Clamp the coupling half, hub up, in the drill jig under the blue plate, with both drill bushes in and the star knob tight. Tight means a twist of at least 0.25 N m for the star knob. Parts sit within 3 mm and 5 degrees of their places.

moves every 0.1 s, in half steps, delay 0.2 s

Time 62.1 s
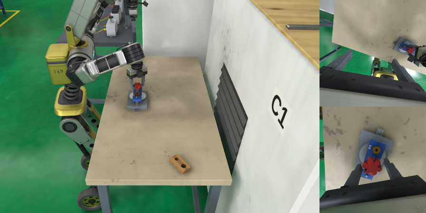C538 R471721582500600500585500553062e473635517 L462659652500600500516500401110e409630695

R500500500500452500500e502506500
R500500500500410500500
R500500500500390500500
R500500500500388500500
R500500500500388500500
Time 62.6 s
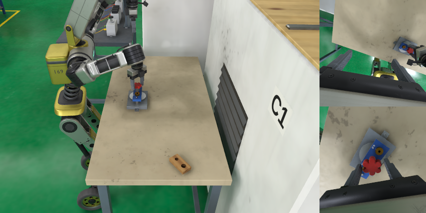C538 R471721582500600500552500585062e475638516 L462659652500600500516500401110e409630695

R500500500500386500500e505516495
R500500500500386500500
R500500500500388500500
R500500500500388500500
R500500500502388500500e503514493
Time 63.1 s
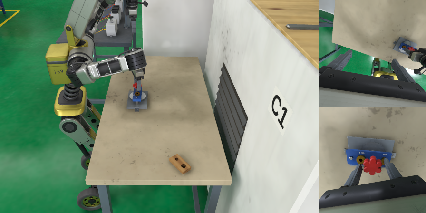C538 R471721582500600500449500586062e476644514 L462659652500600500516500401110e409630695

R500500500500388500500
R500500500500388500500
R500502502500388502500
R500500500500386500500e502510498
R500500500500386500500
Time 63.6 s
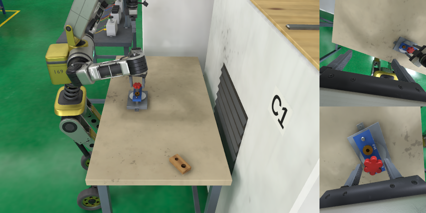C538 R471721582500600500400500506062e477647513 L462659652500600500516500401110e409630695

R500500500500388500500
R502500500500388500500e502508498
R500500500500388500500
R498500500500388500500
R500502500500388502500
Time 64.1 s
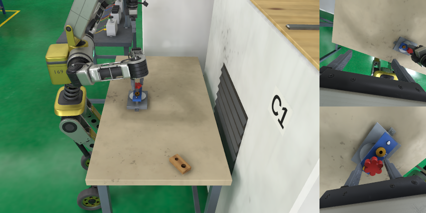C538 R471721582500600500448500415062e478650512 L462659652500600500516500401110e409630694

R502500500500388500500e502508498
R500500500500388500500
R498500500500396500500
R500500500500410500500
R500500500500434500500
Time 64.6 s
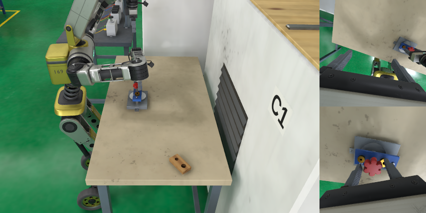C538 R471721582500600500550500414062e479653512 L462659652500600500516500401110e409630695

R500498500500458500460
R500498500500478500460
R500500500500494500460e498492502
R502500500500500500490
R502500500500508500490
